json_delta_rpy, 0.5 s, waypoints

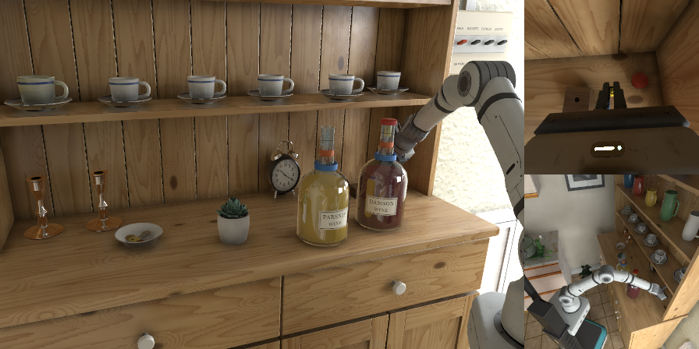R 398 -714 85, 42 -50 -76, -77 -64 0, 6. Base. Camera 340 780 521, 30 -90 -31, -95 -31 1

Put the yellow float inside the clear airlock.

{"arm": {"position": {"x": -57.8, "y": 77.4, "z": 116.2}, "rotation": {"roll": -1.8, "pitch": -1.6, "yaw": 5.5}, "grip": 0.04}}
